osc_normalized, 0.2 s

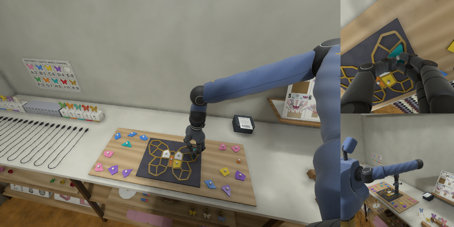R 636 -319 74, 0 0 -100, -88 -48 0, 1, tips 0 -12 176, 15 15 178, -15 9 177. Head -17 38. Camera 138 -34 787, 75 -23 -62, -29 -96 0

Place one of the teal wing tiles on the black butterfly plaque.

[-0.012, -0.033, -0.068, 0.009, 0.000, 0.009, 1.00, 0.000, 0.000, 0.000, 0.000, 0.000, 0.000, 0.000, 0.000, 0.000, 0.000, 0.000]
